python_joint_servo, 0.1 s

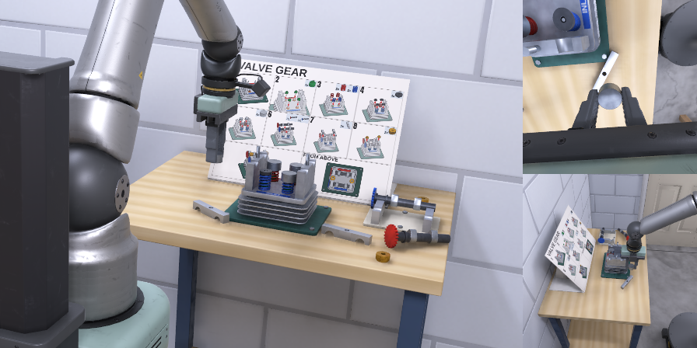R joints -4 28 -6 98 3 54 87, 563 -1 135, 0 0 -100, -100 0 0, 30. Torso joints 518. Camera -808 -461 545, 92 24 -29, 28 -96 8
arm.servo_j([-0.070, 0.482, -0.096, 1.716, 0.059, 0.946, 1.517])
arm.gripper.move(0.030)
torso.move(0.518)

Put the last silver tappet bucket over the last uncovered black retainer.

arm.servo_j([0.000, 0.510, -0.111, 1.599, 0.065, 1.036, 1.438])
arm.gripper.move(0.000)
